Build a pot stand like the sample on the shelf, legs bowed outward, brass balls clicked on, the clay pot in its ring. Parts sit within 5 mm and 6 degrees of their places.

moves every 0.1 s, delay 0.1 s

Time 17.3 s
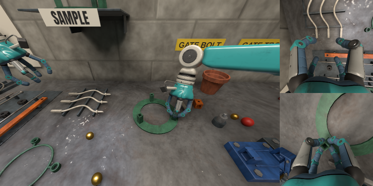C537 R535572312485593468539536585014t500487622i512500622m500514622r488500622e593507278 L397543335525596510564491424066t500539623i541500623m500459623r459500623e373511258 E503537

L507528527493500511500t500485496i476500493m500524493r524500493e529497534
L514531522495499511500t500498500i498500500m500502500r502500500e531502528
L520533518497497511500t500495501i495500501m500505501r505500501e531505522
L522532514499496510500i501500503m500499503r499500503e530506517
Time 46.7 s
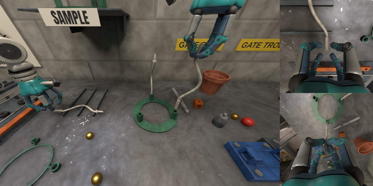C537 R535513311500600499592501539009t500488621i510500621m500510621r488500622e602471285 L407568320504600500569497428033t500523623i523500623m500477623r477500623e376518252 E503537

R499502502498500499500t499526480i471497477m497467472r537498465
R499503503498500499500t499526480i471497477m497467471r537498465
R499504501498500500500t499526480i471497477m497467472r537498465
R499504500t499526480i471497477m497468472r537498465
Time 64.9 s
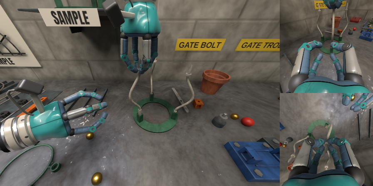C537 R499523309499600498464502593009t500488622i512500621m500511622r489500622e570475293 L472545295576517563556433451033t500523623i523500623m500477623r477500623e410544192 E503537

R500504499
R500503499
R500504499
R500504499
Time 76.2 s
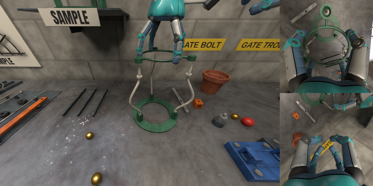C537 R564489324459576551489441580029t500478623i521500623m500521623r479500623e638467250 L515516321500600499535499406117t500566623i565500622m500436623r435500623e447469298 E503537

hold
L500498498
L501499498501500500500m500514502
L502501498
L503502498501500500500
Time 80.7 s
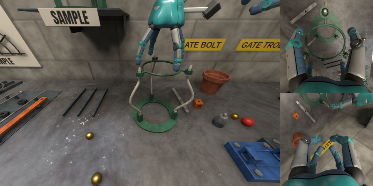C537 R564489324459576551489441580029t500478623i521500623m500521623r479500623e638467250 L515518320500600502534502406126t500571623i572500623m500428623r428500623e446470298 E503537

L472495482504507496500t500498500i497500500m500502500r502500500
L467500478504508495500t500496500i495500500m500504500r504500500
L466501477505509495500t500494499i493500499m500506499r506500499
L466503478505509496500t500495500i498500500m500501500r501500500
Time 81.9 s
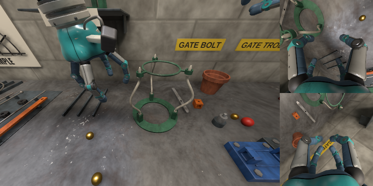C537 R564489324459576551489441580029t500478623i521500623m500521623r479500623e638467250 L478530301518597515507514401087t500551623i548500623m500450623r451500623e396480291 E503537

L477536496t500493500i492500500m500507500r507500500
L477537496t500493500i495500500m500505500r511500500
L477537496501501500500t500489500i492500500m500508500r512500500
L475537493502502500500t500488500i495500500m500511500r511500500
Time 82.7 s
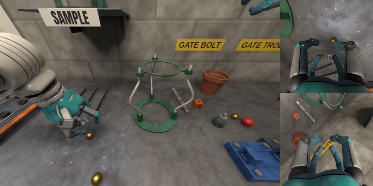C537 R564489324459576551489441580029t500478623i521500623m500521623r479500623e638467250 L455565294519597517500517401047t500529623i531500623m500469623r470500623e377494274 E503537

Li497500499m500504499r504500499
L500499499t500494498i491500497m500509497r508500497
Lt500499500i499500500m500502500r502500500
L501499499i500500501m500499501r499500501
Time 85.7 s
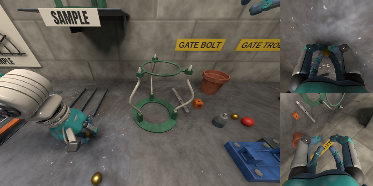C537 R564489324459576551489441580029t500478623i521500623m500521623r479500623e638467250 L455576292518597517497518402017t500514621i515500621m500484623r485500622e378501270 E503537

L511460509499500499500
L515453513
L517450515
L518449515
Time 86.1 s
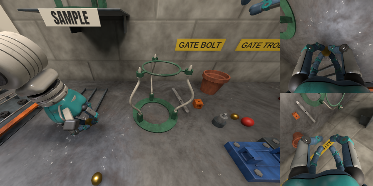C537 R564489324459576551489441580029t500478623i521500623m500521623r479500623e638467250 L460560296519597517498518402017t500514621i515500621m500484623r485500622e379493276 E503537

L519450514
L521452513
L523453513
L527453512
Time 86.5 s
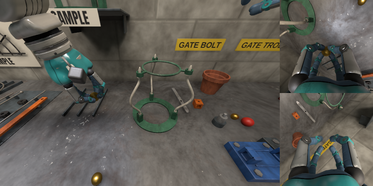C537 R564489324459576551489441580029t500478623i521500623m500521623r479500623e638467250 L467541301519597517498518402017t500514621i515500621m500484623r485500622e386483285 E503537

L530455511i457499451m500546443r545499447
L533458509500501500500
L535463507
L539472505500502500500
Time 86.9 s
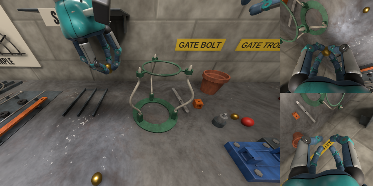C537 R564489324459576551489441580029t500478623i521500623m500521623r479500623e638467250 L481519307519597516497517402017t500514621i515500621m500484623r485500622e398473293 E503537

L541483503
L532496501
L518505500501501500500
L507505499
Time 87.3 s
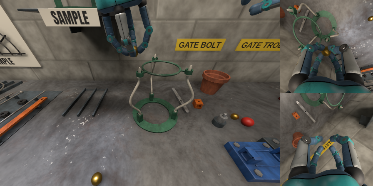C537 R564489324459576551489441580029t500478623i521500623m500521623r479500623e638467250 L497512309519597516495517402017t500514621i515500621m500484623r485500622e414469298 E503537

hold
L500499499500500499500i457499451m500546442r545499447
Lt500467470i457499451r545499447
Li457499451r545499447
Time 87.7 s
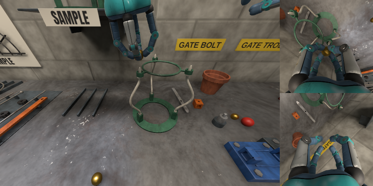C537 R564489324459576551489441580029t500478623i521500623m500521623r479500623e638467250 L499514309520597516495518402017t500514621i515500621m500484623r485500622e416470299 E503537

L500499499i457499452r545499447
L501501498i457499452r545499447
L501503498i457499452r545499447
L501504498i457498452r545499447
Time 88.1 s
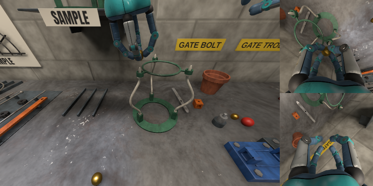C537 R564489324459576551489441580029t500478623i521500623m500521623r479500623e638467250 L499514309520597516495518402017t500514621i515500621m500484623r485500622e416470299 E503537

L501504498i457498452m499546441r545499447
L501504498i457498452r545499447
L500504498i457498452r545499447
L500503499i457498452r545499447
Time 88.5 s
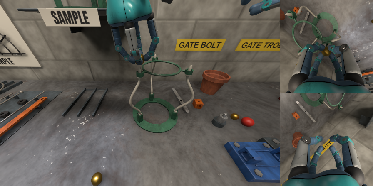C537 R564489324459576551489441580029t500478623i521500623m500521623r479500623e638467250 L499516308520597516495518402017t500514621i515500621m500484623r485500622e416471299 E503537

L500503499i457498452r545499447
L500503499i457498452r545499447
L500502499i457498452r545499447
L500502499i457498452m499546440r545499446
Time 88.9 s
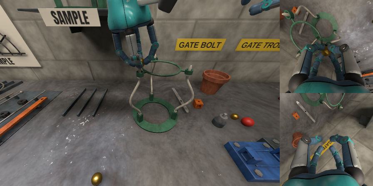C537 R564489324459576551489441580029t500478623i521500623m500521623r479500623e638467250 L499518308520597516495518402017t500514621i515500621m500484623r485500622e416473298 E503537

L500503499t500467471i457498452r545499446
L500503499i457498452r545499446
L500503499i457498452r545498446
L500503499i457498452r545498446
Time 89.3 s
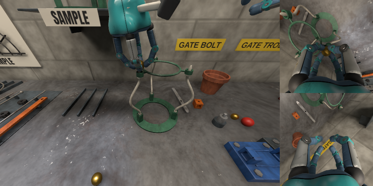C537 R564489324459576551489441580029t500478623i521500623m500521623r479500623e638467250 L499520308520597516495518402017t500514621i515500621m500484622r485500622e416474298 E503537

Li457498452r545498446
Li457498452r545498446
Li457498452r545498446
Li457498452r545498446
Li457498452m499546439r545498446
L500501499i457498452m499546439r545498446
L500502499i457498452m499546439r545498446
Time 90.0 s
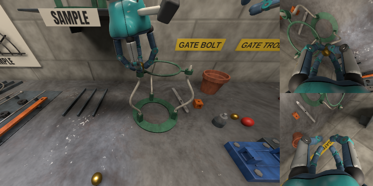C537 R564489324459576551489441580029t500478623i521500623m500521623r479500623e638467250 L500521308520597516495518402017t500514621i515500621m500484622r485500622e416474298 E503537

L499503499i457498452m499546439r545498446
L499505499i457498453m499546441r545498447
L499507499i457498453m499546442r545498447
L499509499t500467472i457498453m499545442r545498447
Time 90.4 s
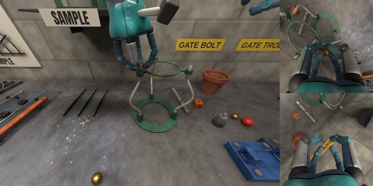C537 R564489324459576551489441580029t500478623i521500623m500521623r479500623e638467250 L500521308521596517495518402017t500514621i515500621m500484622r485500621e416474298 E503537

L499511499i457498453m499546442r545498447
L499512499t500466468i456500450m500546446r544500449
L499513499
L499514499
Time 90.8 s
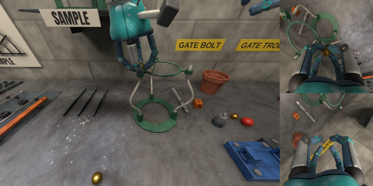C537 R564489324459576551489441580029t500478623i521500623m500521623r479500623e638467250 L500522309521596517495519402017t500514621i515500621m500484622r485500621e416475299 E503537

L498515499
L498516499
L498517499
L500499501500500500500
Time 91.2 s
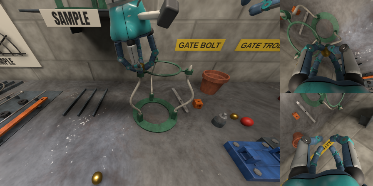C537 R564489324459576551489441580029t500478623i521500623m500521623r479500623e638467251 L500522309521596518495520402016t500513620i515500621m500483622r485500621e416475299 E503537

hold
hold
hold
hold
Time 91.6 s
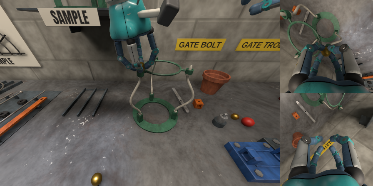C538 R564489324459576551489441580029t500478623i521500623m500521623r479500623e638467250 L500522309522596518495520402017t500513621i515500621m500483622r485500621e416475298 E503537

hold
L500499500500500500500
hold
hold
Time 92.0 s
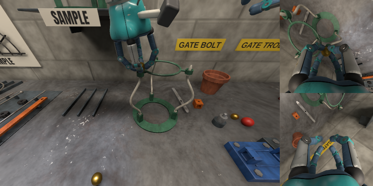C537 R564489324459576551489441580029t500478623i521500623m500521623r479500623e638467250 L500522309522596519495520402017t500513621i515500621m500483622r485500621e416475298 E503537

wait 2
L500499499500500500500
hold
R500499499
hold
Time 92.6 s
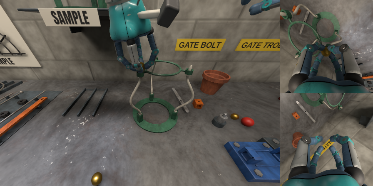C537 R564489324459576551489441580029t500478623i521500623m500521623r479500623e638467250 L500522309522596519495521402017t500513621i515500621m500483622r485500621e416475298 E503537

R500502499500499499500
R501510499499496497500 L500499499499500500500
R503519498497493495500i501500500m500501500r499500500 Lt500477483i467500474m500536472r534500473
R505529497496489492500 L500498500t500496498i493500497m500508497r507500497
R505537497496486489500t500499500i502500500m500502500 L500494499t500501500i501500500m500499500r499500500
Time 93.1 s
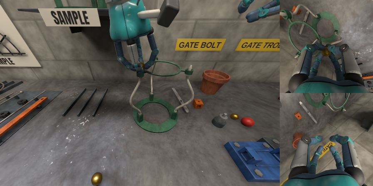C537 R565493323460579547482443580029t500478623i521500623m500521623r479500623e638469251 L500522309522596519495520402017t500513621i515500621m500483622r485500621e416475298 E503537

R505539497496486489500m500501500r499500500 L499484498t500502500i502500500m500498500r498500500
R505539497495486489500t500499500m500501500r499500500 L497475498t500502499i502500499m500497499r498500499
R506538497495486489500m500501500r499500500 L494472498499500498500t500505500i505500500m500494500r495500500
R507537497495485489500t500498500i501500500m500502500r498500500 L488476497497499495500t500510501i509500501m500491500r491500501
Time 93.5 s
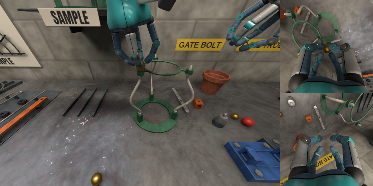C537 R567511322465587533457453577031t500478623i522500623m500522623r478500623e636474253 L499516308522596518495520402022t500517621i517500622m500481623r482500622e415471298 E503537

R509533498495485489500 L480485496496498491500t500509502i509500502r491500502
R512528498495486489500i502500500m500502500r498500500 L473494495495497487500t500507501i507500501
R516523498494486490500 L467498494494496485500
R519521498494485490500t500499500i502500500m500502500r498500500 L461499493493496484500r498500500
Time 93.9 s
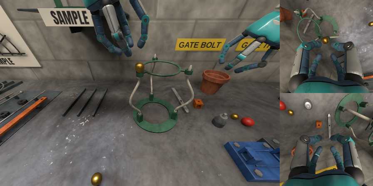C537 R572526321474595519434468568035t500476623i523500623m500524623r476500623e634479256 L492509307534593514500515401040t500526623i526500623m500473623r474500623e402472295 E503537

R521522497494485490500m500501500 L456497492493497483500
R520525496494485491500t500499500m500501500 L454495492493497483500
R519528496494485492500t500499500i501500500 L454493491493497485500
R519532495493485492500 L462493492494497488500
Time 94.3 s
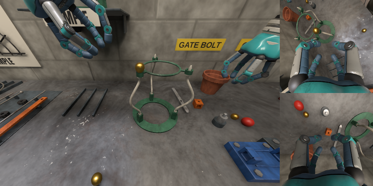C537 R581537320485599506417484553037t500475623i525500623m500525623r474500623e632481259 L474508304555583507508503400043t500528623i528500623m500472623r472500623e377478278 E503537

R519535495493485492500 L478495495497498493500
R519536495494484492500t500499500i501500500 L491498498499499497500
R519535496494484492500
R519535496493485492500
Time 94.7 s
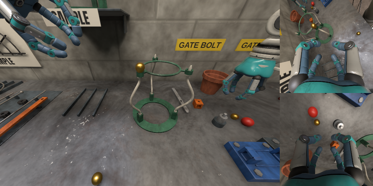C537 R589553318497600493406500533038t500474623i526500623m500526623r474500623e629487261 L463506302565576504511497401043t500528623i528500623m500472623r472500623e365478265 E503537

R518535495493485492500
R515530495495487493500e490509508
R508515497498493496500e495503504
R502502499
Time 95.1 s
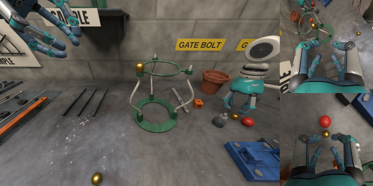C537 R597567317510598485402512513039t500474623i526500623m500526623r474500623e624492264 L463507302565576504511496401043t500528623i528500623m500472623r472500623e365478265 E503537

R499498499500500500500
hold
hold
hold
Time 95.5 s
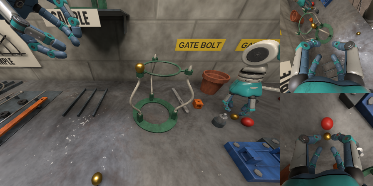C537 R598569316513598484401514509039t500474623i526500623m500526623r474500623e624492265 L463507302565576504511496401043t500528623i528500623m500472623r472500623e365478265 E503537

R500503495501498500500
R501509492m500499500
R502512493500498499500t500505498i492500497m500491497r508500497
R502512496t500502500i498500500m500499500r502500500
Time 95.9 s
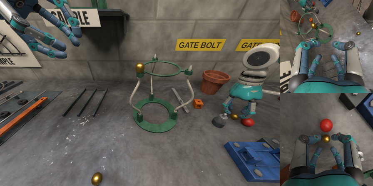C537 R598572314513598485401514507038t500474623i526500623m500525623r474500623e625493264 L463507302565576504511496401043t500528623i528500623m500472623r472500623e365478265 E503537

R501510497500500500500t500506498i490500497m500490496r510500497
R501506498t500499501i502500501m500503501r498500501
R501502498t500499501i502500501
hold
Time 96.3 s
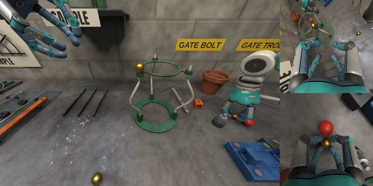C537 R599576314513598485401515507029t500477622i521500622m500520622r480500622e624495263 L463507302565576504511496401043t500528623i528500623m500472623r472500623e365478265 E503537

Rr497500501
Rt500503500i497500500m500497500r503500500
Rt500505500i496500500m500496500r504500500
Rm500496500
Rt500504500i496500500m500496500r504500500
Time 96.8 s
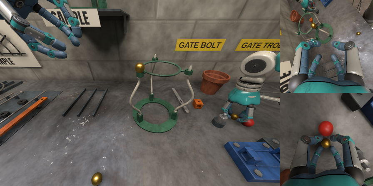C537 R599576313513598485401515507030t500478623i522500623m500522623r479500623e624495263 L463507302565576504511496401043t500528623i528500623m500472623r472500623e365478265 E503537

Rt500505500i496500500m500496500r504500500
Ri496500500m500495500r504500500
Rt500501500i496500500m500495500r504500500
Rt500508496i489500495m500489495r511500495
